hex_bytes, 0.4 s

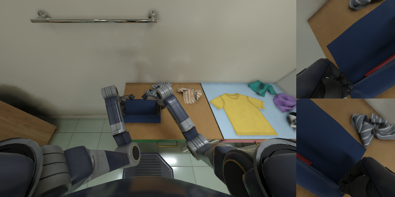R 67 620 312, 0 88 -48, 0 48 88, 0, tips 15 41 126, 24 50 126, 5 49 126, -10 43 56, -22 42 51. L -173 621 311, 1 88 -47, 0 -47 -88, 0, tips 15 -42 125, 23 -47 124, 4 -46 124, -10 -43 56, -22 -42 51. Base. Head 0 54. Camera 1447, 0 82 58, 100 0 0

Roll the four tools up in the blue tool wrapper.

8098B48108407FE7FEFFF8008008008008008008008008008008008008008008007F97498037B37EF7F4FF7800800800800800800800800800800800800800800800800800800800800
